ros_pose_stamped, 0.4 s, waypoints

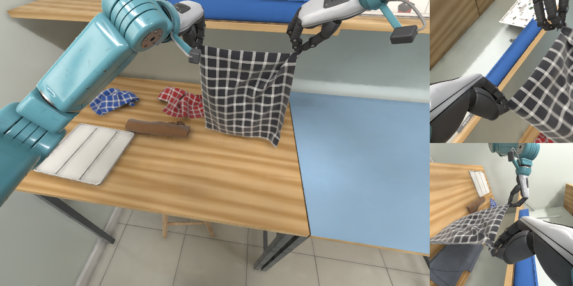R 646 -120 1146, 55 0 -84, 9 99 6, 0, tips 17 41 123, 21 56 125, 4 56 125. L 647 133 1132, 56 1 -83, -80 25 -54, 0, tips 14 -44 123, 20 -55 125, 4 -52 123. Base. Head 9 49. Camera 156 12 1331, 65 10 -75, 15 -99 0
right_pose: {position: {x: 0.6463, y: -0.1197, z: 1.1456}, orientation: {x: 0.053, y: 0.957, z: 0.015, w: 0.286}}
right_gripper: {position: 0.0000}
right_thumb: {thumb_x: 0.0166, thumb_y: 0.0411, thumb_z: 0.1233}
right_index: {index_x: 0.0214, index_y: 0.0562, index_z: 0.1253}
right_middle: {middle_x: 0.0041, middle_y: 0.0560, middle_z: 0.1252}
left_pose: {position: {x: 0.6472, y: 0.1332, z: 1.1320}, orientation: {x: -0.586, y: 0.756, z: -0.176, w: 0.232}}
left_gripper: {position: 0.0000}
left_thumb: {thumb_x: 0.0145, thumb_y: -0.0442, thumb_z: 0.1226}
left_index: {index_x: 0.0201, index_y: -0.0553, index_z: 0.1248}
left_middle: {middle_x: 0.0041, middle_y: -0.0521, middle_z: 0.1234}
base: {forward: 0.0000, left: 0.0000, turn_left: 0.000}
head: {pan: 0.151, tilt: 0.851}

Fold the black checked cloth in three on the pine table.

right_pose: {position: {x: 0.6502, y: -0.1217, z: 1.1434}, orientation: {x: 0.034, y: 0.955, z: 0.010, w: 0.293}}
right_thumb: {thumb_x: 0.0164, thumb_y: 0.0468, thumb_z: 0.1213}
right_index: {index_x: 0.0210, index_y: 0.0507, index_z: 0.1234}
right_middle: {middle_x: 0.0043, middle_y: 0.0534, middle_z: 0.1242}
left_pose: {position: {x: 0.6513, y: 0.1332, z: 1.1288}, orientation: {x: -0.584, y: 0.755, z: -0.182, w: 0.235}}
left_thumb: {thumb_x: 0.0169, thumb_y: -0.0577, thumb_z: 0.1175}
left_index: {index_x: 0.0197, index_y: -0.0432, index_z: 0.1197}
left_middle: {middle_x: 0.0044, middle_y: -0.0493, middle_z: 0.1220}
base: {forward: 0.0000, left: -0.0001, turn_left: 0.000}
